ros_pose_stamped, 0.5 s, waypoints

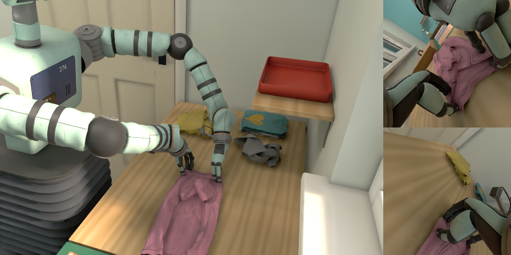R 453 150 14, 20 -10 -98, 9 99 -8, 23, tips 13 23 103, 17 58 104, 4 59 104. L 567 154 14, 15 -8 -99, -8 99 -9, 28, tips 12 -19 104, 17 -59 105, 3 -59 105. Base. Camera 719 -689 723, -24 82 -52, 95 30 2
right_pose: {position: {x: 0.4532, y: 0.1503, z: 0.0140}, orientation: {x: 0.041, y: 0.993, z: -0.045, w: 0.102}}
right_gripper: {position: 0.0230}
right_thumb: {thumb_x: 0.0128, thumb_y: 0.0228, thumb_z: 0.1033}
right_index: {index_x: 0.0172, index_y: 0.0575, index_z: 0.1042}
right_middle: {middle_x: 0.0036, middle_y: 0.0593, middle_z: 0.1042}
left_pose: {position: {x: 0.5674, y: 0.1539, z: 0.0144}, orientation: {x: -0.046, y: 0.995, z: -0.041, w: 0.073}}
left_gripper: {position: 0.0275}
left_thumb: {thumb_x: 0.0117, thumb_y: -0.0192, thumb_z: 0.1042}
left_index: {index_x: 0.0173, index_y: -0.0593, index_z: 0.1053}
left_middle: {middle_x: 0.0034, middle_y: -0.0593, middle_z: 0.1053}
base: {forward: 0.0000, left: 0.0000, turn_left: 0.000}

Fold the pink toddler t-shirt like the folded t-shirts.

right_pose: {position: {x: 0.4533, y: 0.1500, z: 0.0136}, orientation: {x: 0.041, y: 0.993, z: -0.047, w: 0.102}}
right_gripper: {position: 0.0089}
right_thumb: {thumb_x: 0.0130, thumb_y: 0.0299, thumb_z: 0.1028}
right_index: {index_x: 0.0173, index_y: 0.0504, index_z: 0.1037}
right_middle: {middle_x: 0.0036, middle_y: 0.0532, middle_z: 0.1042}
left_pose: {position: {x: 0.5676, y: 0.1536, z: 0.0127}, orientation: {x: -0.045, y: 0.995, z: -0.042, w: 0.073}}
left_gripper: {position: 0.0000}
left_thumb: {thumb_x: 0.0140, thumb_y: -0.0395, thumb_z: 0.0998}
left_index: {index_x: 0.0173, index_y: -0.0458, index_z: 0.1024}
left_middle: {middle_x: 0.0034, middle_y: -0.0518, middle_z: 0.1034}
base: {forward: 0.0000, left: -0.0002, turn_left: 0.000}
